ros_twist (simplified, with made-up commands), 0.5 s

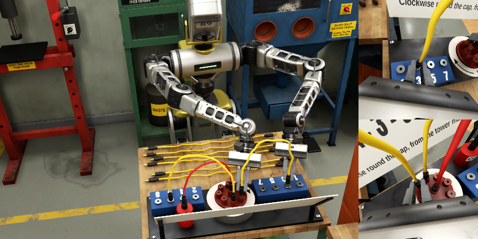R 679 -25 118, 65 -29 -70, -41 -91 0, 14. L 643 161 90, 65 -29 -70, -41 -91 0, 14. Base. Camera 1681 -372 1168, -80 12 -58, 19 98 -6

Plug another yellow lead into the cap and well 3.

right_twist: {linear: {x: 0.001, y: 0.001, z: -0.084}, angular: {x: 0.03, y: 0.09, z: 0.00}}
right_gripper: {position: 0.000}
left_twist: {linear: {x: -0.001, y: 0.000, z: -0.085}, angular: {x: 0.05, y: 0.08, z: 0.00}}
left_gripper: {position: 0.000}
cmd_vel: {linear: {x: 0.000, y: 0.000}, angular: {z: 0.000}}
